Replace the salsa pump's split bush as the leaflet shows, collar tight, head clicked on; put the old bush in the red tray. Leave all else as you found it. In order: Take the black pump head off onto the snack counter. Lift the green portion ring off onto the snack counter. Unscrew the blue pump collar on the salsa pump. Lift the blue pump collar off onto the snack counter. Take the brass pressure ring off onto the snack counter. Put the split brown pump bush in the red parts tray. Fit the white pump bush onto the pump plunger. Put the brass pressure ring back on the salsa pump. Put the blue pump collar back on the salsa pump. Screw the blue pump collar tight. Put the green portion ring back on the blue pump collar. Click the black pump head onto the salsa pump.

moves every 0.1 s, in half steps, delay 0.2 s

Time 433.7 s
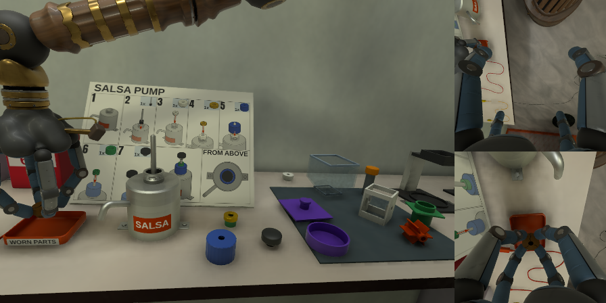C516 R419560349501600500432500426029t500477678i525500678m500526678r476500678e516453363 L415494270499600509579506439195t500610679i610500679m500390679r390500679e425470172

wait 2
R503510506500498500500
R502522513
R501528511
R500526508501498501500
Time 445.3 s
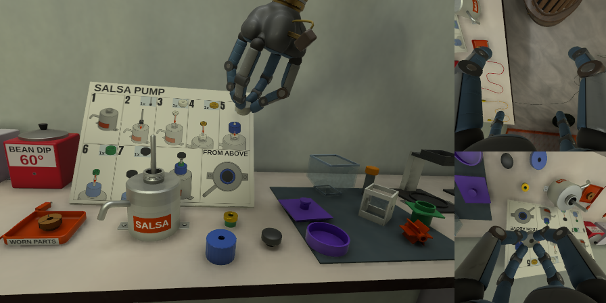C516 R509508376471593524418463543024t500478677i522500677m500522677r478502677e619421412 L415495270499600508579506439195t500610679i610500679m500390679r390500679e426471172

R400496461485500481500t501519489i473501482m496471481e361500493
R399498460483500480500t501518490i474501483m496472482r527492484e365506483
R402504460483500480500t501521487i470501479m496469478r530492480e371510476
R409512461485500481500t501518490i474501483m496472482r527492484e382520469
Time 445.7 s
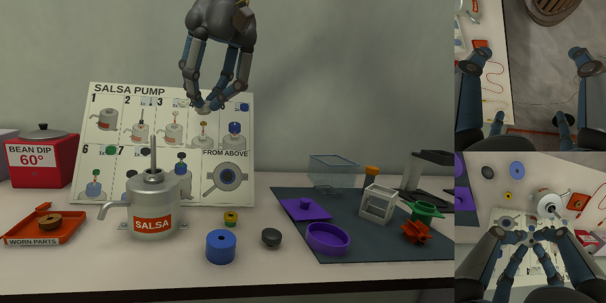C516 R488508367482597515414477546024t500478677i522501677m500522677r478502677e591423412 L415495270499600508579506439195t500610679i610500679m500390679r390500679e426471172

R428524470486500485500t501520488i472501481m496471480r529492481e406528470
R451538480489500488500e432532474
R475538491492500490500t501523487i468501478m496467477r533492478e459530482
R494528497496500496500t501522487i469501479m496468478r532492479e485522492
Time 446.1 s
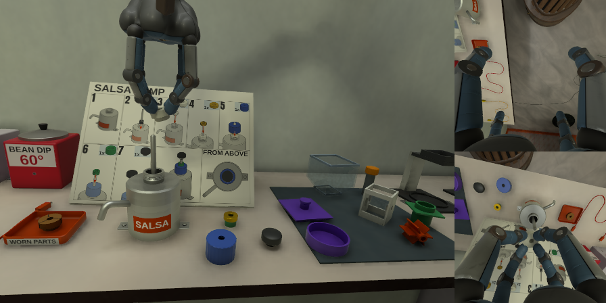C516 R469512360497600503412495548024t500478677i521501677m500522677r477501677e565427406 L415495270499600508579506439195t500610679i610500679m500390679r390500679e426471172

R503516500t501519489i473501482m496472481r528491482e499510499
Rt501518490i474501483m496473482r527491483
R503500500t501518489
Rt501519489i474500483
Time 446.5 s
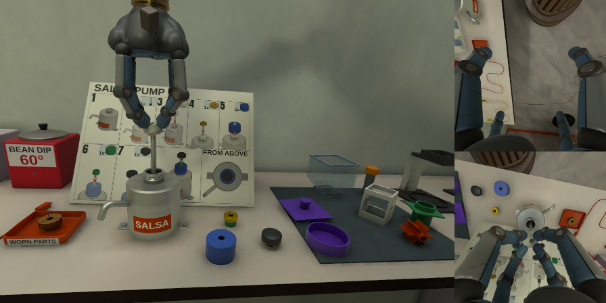C516 R467518359500600500412500548024t500478677i521501677m500522677r477501677e560431404 L415494270499600509579506439195t500610679i610500679m500390679r390500679e426471172

Rt501519489m496473482
Rt501522487i470500479m496469479r531491479
R504500498t501526484i465500474m496464474r537492474
R506502500497500506500t501527482i463500472m496462471r538492472
R506502500496500513500t501527482
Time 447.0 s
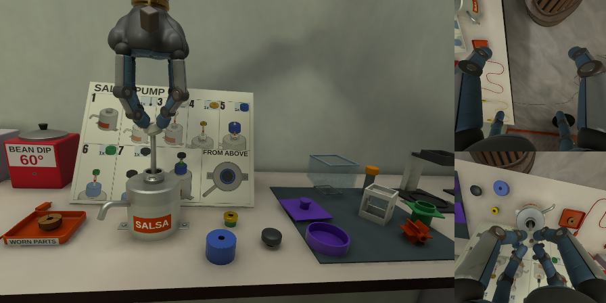C516 R467518359500600500412500548024t500478677i521501677m499522677r477501677e560431404 L415495270499600509579506439195t500610679i610500679m500390679r390500679e426471172

R508502500495500517500t501527483
R510502501494500522500
R509502502494498524500
R508502500494498524500
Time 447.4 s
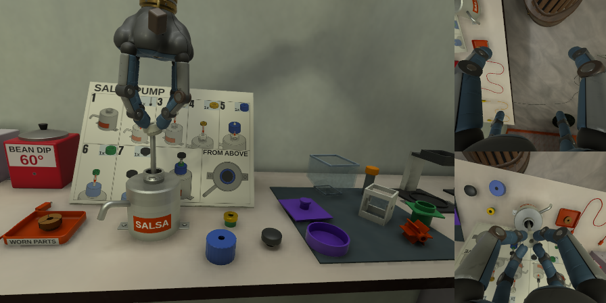C516 R467518359492600498413494548024t500478677i521501677m499522677r478501677e566433406 L415494270499600509579506439195t500610679i610500679m500390679r390500679e426471172

R507502498494500522500
R506500500495500514500
R504500501498500509500e519506503
Rt501524486i466500475m495465475r536491475
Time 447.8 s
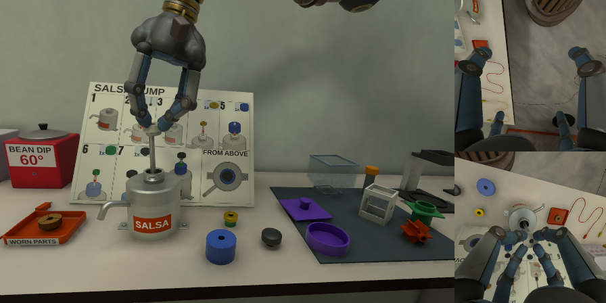C516 R468518359475597494414481548024t500478677i521501677m499522677r478501677e579439409 L415494270499600509579506439195t500610679i610500679m500390679r390500679e426471172

Rt501518489i473500481m495472481r529490481
Ri474500483m495473483r527490483
Rt501519489m495474483
Rt501520489
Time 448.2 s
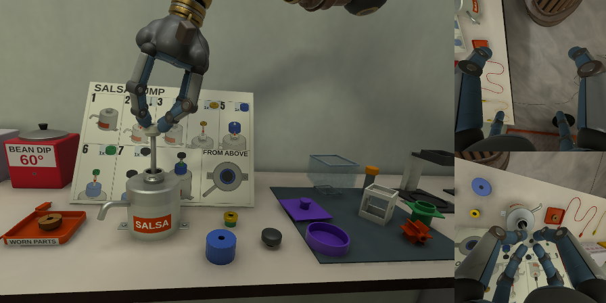C516 R468519359472596493415479549024t500478677i521501677m499522677r478501677e581440409 L415495270499600509579506439195t500610679i610500679m500390679r390500679e426471172

hold
R503500497
R503504497
R503506500i475499483r528492482
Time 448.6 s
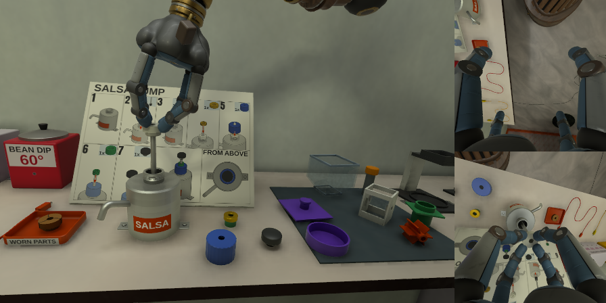C516 R468518359472596493415479549024t500477678i521501677m498522677r477500677e581440409 L415494270499600509579506439195t500610679i610500679m500390679r390500679e426471172

R503508500
R503508500
R503510500
R503510500
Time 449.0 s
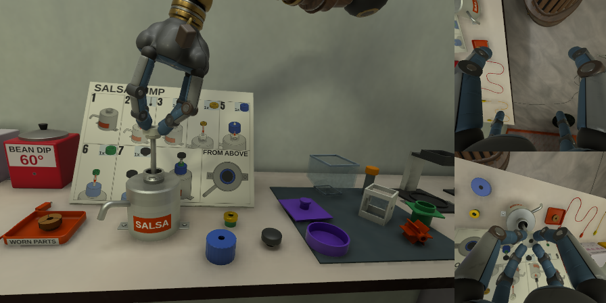C516 R468520359472596493415479549024t500477678i521501677m498522677r477500677e581441409 L415494270499600509579506439195t500610679i610500679m500390679r390500679e426471172

R504510498i475498483
R503506497
hold
hold
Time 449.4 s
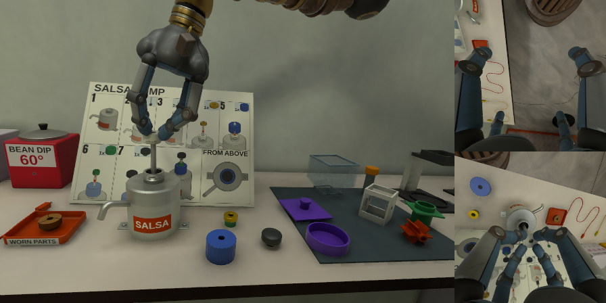C516 R468523359472596493415479549024t500477678i521501677m498522677r477500677e581442409 L415494270499600509579506439195t500610679i610500679m500390679r390500679e426471172

R503498500t500521488i475497483m498475484
R503500500
R503514500
R503530500
R503542500e497522494
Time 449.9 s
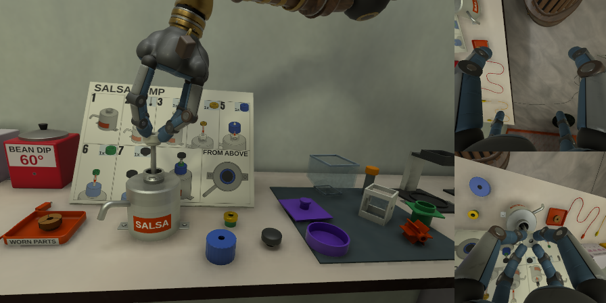C516 R468523359472596493415479549024t500477678i521500677m498522677r477500677e581443409 L415494270499600509579506439195t500610679i610500679m500390679r390500679e426471172

R504546498e497522494
R504538498e497522494
R503528500r528493482e498518496
R503520500i475497483e498514496
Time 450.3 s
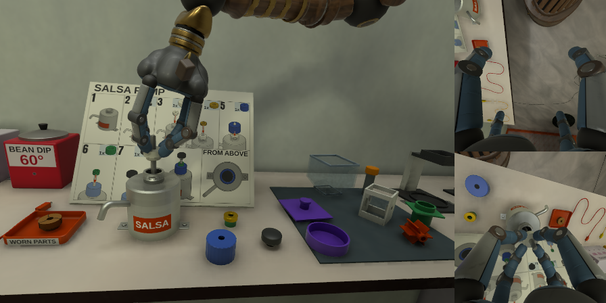C516 R468532359472596493415479549024t500477678i521500677m498522677r477500677e581447408 L415494270499600509579506439195t500610679i610500679m500390679r390500679e426471172

R503516497t500516491i481497488m498481489r522496487e496510496
R501510499t500506497i493499496m499493496r508498496
Rt500499500i501500500m500501500r500499500
R503500500t500499500m500502500r499499500
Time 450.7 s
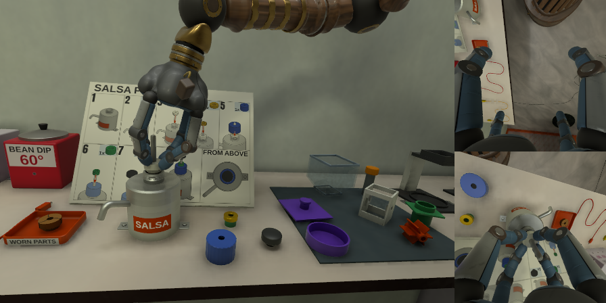C516 R468537359472596493415479548024t500477678i521500677m498522677r477500677e581450407 L415494270499600509579506439195t500610679i610500679m500390679r390500679e426471172

Rt500498500i502500500m500503500r499499500
R500502497501500493500t500498499i503500500m500503500r498499499
R499502499503500484500t500494500i508500501m500507501r494499500
R497502497507500477500t500491501i513500502m501511502r490499501
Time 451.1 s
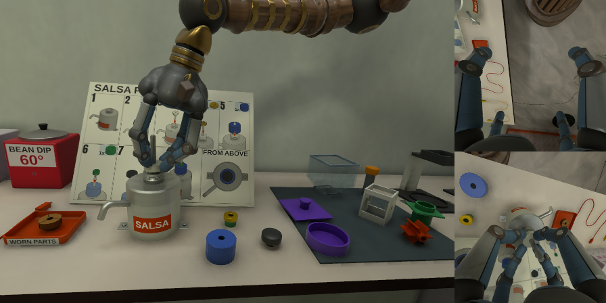C516 R468538359472596493415479549027t500475678i522500677m498523677r475501678e581451407 L415494270499600509579506439195t500610679i610500679m500390679r390500679e426471172

R496504496508500473500t500493501i515499502m502512502r492500501
R496502496507500471500i511499502m502511502r496500501
R497500497507500474500i502500501m501503501
R499498499505500486500m500499500e452482484
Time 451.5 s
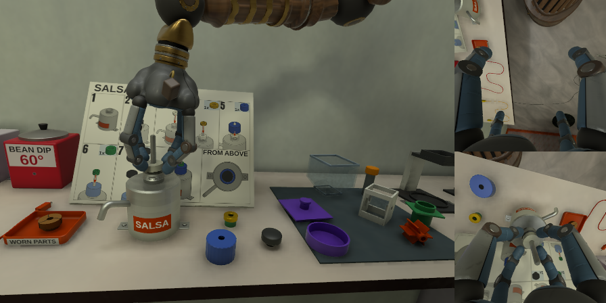C516 R468538359484599496413488548043t500468678i531500678m499531678r468500678e569447405 L415495270499600508579506439195t500610679i610500679m500390679r390500679e426471172

R501498499503500494500i497500500
hold
hold
hold
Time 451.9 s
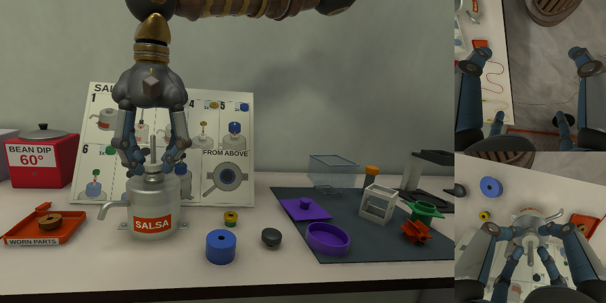C516 R467539359499600500412500548050t500466678i536500679m500536679r466500679e559443402 L415495270499600509579506439195t500610679i610500679m500390679r390500679e425471172

hold
R501500499500498500500t500504500i495500500m500495500r505500500
R501500501500496500500
Rt500504500i495500500m500495500r505500500
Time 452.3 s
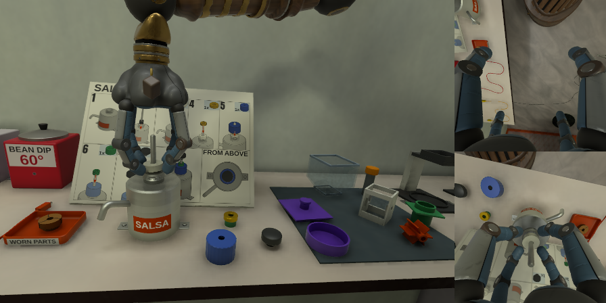C516 R467539358500600500412500548049t500466678i534500679m500535679r466500679e559443402 L415494270499600509579506439195t500610679i610500679m500390679r390500679e426471172

R503498500t500504501i495500500m500495500r505500500
Rt500504501i495500500m500495500r505500500
Rt500505500i494500500m500495500r505500500
Rt500506500i497500500m500500499r505500500
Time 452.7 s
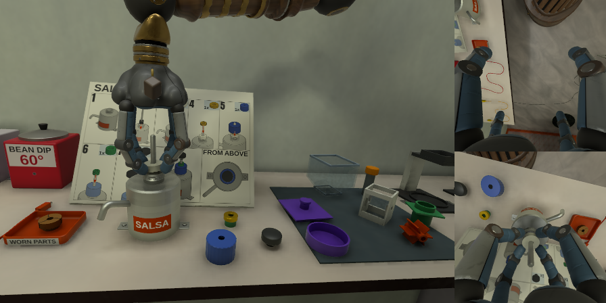C516 R467539359500600500411500546039t500471679i529500679m500529679r471500679e559443402 L415494270499600509579506439195t500610679i610500679m500390679r390500679e426471172

Rt500503499i500500499m500500499r500500499
Rt500511494i482500491m500482491r518500491
Rt500522486i466500479m500465480r534500479
Rt500530480i456500468m500455469r544500468
